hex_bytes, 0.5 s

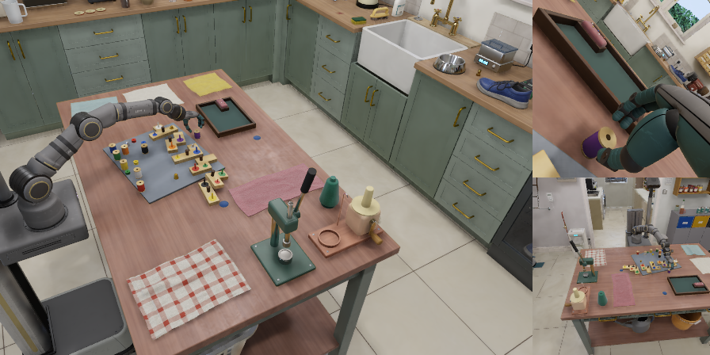R -279 1029 1526, 15 98 11, 79 -19 58, 36, tips 13 15 104, 20 63 105, 5 64 105. Base. Camera 1084, 2 65 76, 100 -4 0

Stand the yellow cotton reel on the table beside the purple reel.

77236560F7F474BBB58B6800800800800800800800800800800800800
